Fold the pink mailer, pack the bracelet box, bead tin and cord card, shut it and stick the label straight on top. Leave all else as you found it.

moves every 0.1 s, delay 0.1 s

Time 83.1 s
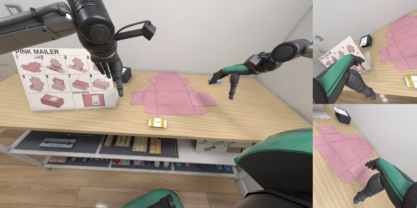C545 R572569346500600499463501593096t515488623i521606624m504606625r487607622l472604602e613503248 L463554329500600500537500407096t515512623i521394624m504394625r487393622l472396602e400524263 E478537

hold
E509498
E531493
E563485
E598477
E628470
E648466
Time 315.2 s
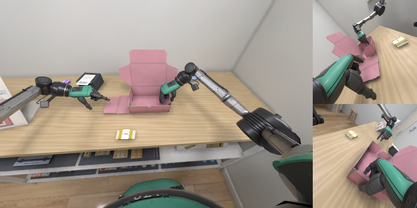C548 R510612354495600499402495483019t515523624i515571625m506544574r490541566l479539560e578573291 L417608346536593509410537478072t515512623i515395623m506456575r490460566l479461560e383559259 E492543

hold
hold
hold
hold
hold
Rm499499501
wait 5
Rm500498501
hold
hold
Rm501499501
hold
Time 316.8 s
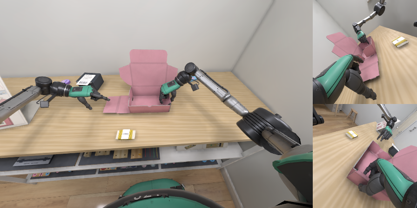C548 R510612354495600499402495483019t515522624i515571625m506543574r490541566l479539560e578573291 L417608346536593509410537478072t515512623i515395623m506456575r490460566l479461560e383559259 E492543

hold
hold
hold
Ri501500500m499500501
hold
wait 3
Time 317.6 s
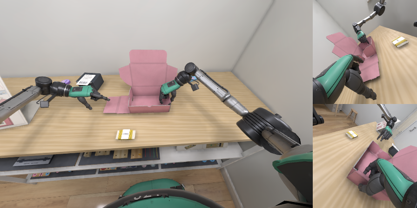C548 R510612354495600499402495483019t515522624i516571625m506543574r490541566l479539560e578573291 L417608346536593509410537478072t515512623i515395623m506456575r490460566l479461560e383559259 E492543

hold
hold
hold
hold
hold
Rm501499501
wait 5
Rm499500502
hold
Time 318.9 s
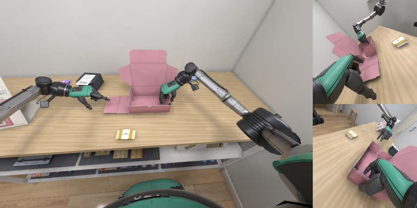C548 R510612354495600499402495483019t515522624i516571625m507543574r490541566l479539560e578573291 L417608346536593509410537478072t515512623i515395623m506456575r490460566l479461560e383559259 E492543

hold
Rt501506499m500499501 L521487505502499501500
L543474510504499502500
L557466512506499502500
Rr500499500 L557466512506499503500e502491508
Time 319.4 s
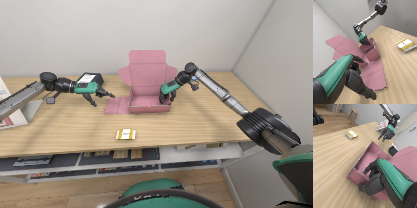C548 R510612354495600499402495483020t515522624i516571625m506544574r490541566l479539560e579573291 L427602348534593512409536478072t515513623i515395623m506456575r490460566l479461560e383559258 E492543

L556466512506499503500e505490512
L552468512506499502500e507490515
L534480507
L514492503
hold
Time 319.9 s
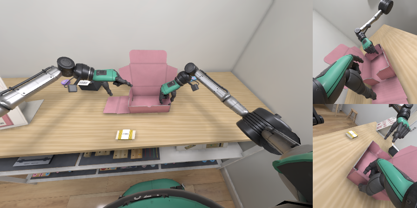C548 R510612354495600499402495483019t515523624i516571625m506543574r490540566l479539560e578573291 L449589353530593521408534480072t515513623i515395623m506456575r490460566l479461560e384555264 E492543

Rr500501500
hold
hold
hold
Rm500499500 L499499499
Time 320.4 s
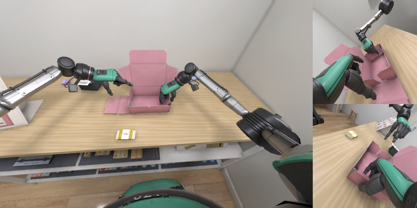C548 R510612354495600499402495483019t515523624i516571625m506543574r490541566l479539560e578573291 L450589354531593521408535480072t515513623i515395623m506456575r490460566l479461560e385555264 E492543

L499499498
hold
hold
hold
hold
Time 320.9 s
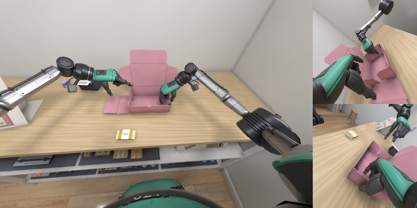C548 R510612354495600499402495483019t515523624i516571625m506543574r490541566l479539560e578573291 L449588353531593521408535480072t515513623i515395623m506456575r490460566l479461560e384555264 E492543

hold
Rt500506499
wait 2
Lt508496502i500496499m500500502
Lt538471501i503484493m499497521r500502508l500500502
Rt501506499 Lt558441486i507475486m497462549r498484541l499498521
Lt549416466i509470479m498408537r493437553l491471543
Lt509412453i508480484m499400507r493404527l481427530
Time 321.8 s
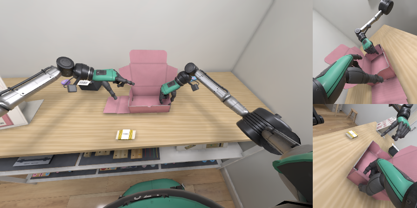C548 R510612354495600499402495483019t515523624i516571625m506543574r490541566l479539560e578573291 L449588353531593521408535480052t565474619i520375614m504440614r489457593l478462573e384555264 E492543

Lt482437463r494411490l482421504
Li502497497l487447483
Lt487490496i501497496m501491492r500485488l498481486
L500501500t494497499i501497496m500494495r500495495l500494494
L502514498498501495500i500500499m500495495
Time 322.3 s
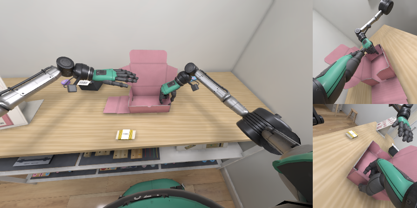C548 R510612354495600499402495483019t515523624i516571625m506543574r490541566l479539560e578573291 L449588353531593521408535480028t557397575i526359600m504350605r482357599l459379587e384555264 E492543

L505532495494502489500i500501500
Rm501499501 L507546492492503484500i500497496
L507548492492503482500
L506545493493502484500
Rm500499501 L505540495494502488500e518521504
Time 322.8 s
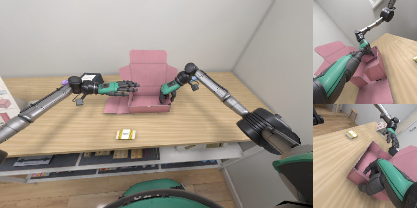C548 R510612354495600499402495483019t515522624i516571625m507543574r490541566l479539560e578573291 L453605349551585510417552479028t555396574i526360601m504346602r482355597l460377585e389565263 E492543

L503533498496501493500e516514506
L502526500e513509506
Rm499499501 L501519503
L502514505500500500500
L501509504
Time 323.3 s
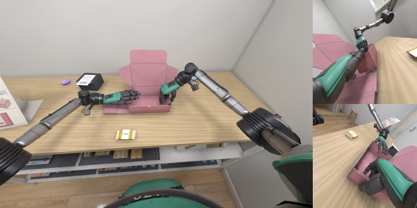C548 R510612354495600499402495483019t515523624i516571625m506543574r490541566l479539560e578573291 L454619349559581505422558478028t555396574i526360601m504346602r482355597l460377585e397573265 E492543

hold
hold
Ri499500500
L500502501
L500505501
Rm500499500 L501506501
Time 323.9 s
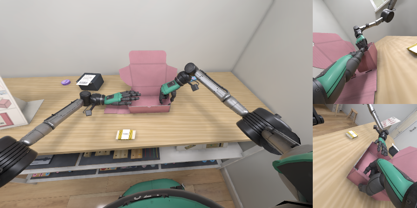C548 R510612354495600499402495483020t515522624i515571625m506543575r490541566l479539560e578573291 L454621350559580505422559478028t556396574i526360601m504346602r482355597l460377585e399574267 E492543

L501507500
Lt500501502i501497495
Lt499501503i501497495
Li501497495l500501501
Rm501499500 Lt499502504i500497495
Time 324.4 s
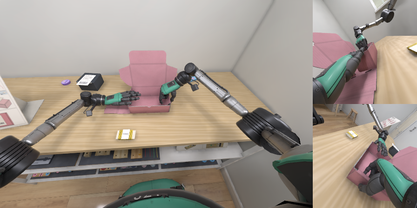C548 R510612354495600499402495483020t515522624i515571625m506543575r490541566l479539560e578573291 L454622350560580506423559478028t556395572i527358599m504346602r482355597l460377584e400574267 E492543

Lt500502504i500497495
L500506500i500497495l500501501
Rt500507499m500498499 L500508500t499502505i501498494
L500509500t500503504i500500499l499501502
L500510500i500500499
Lt502503504i500500501
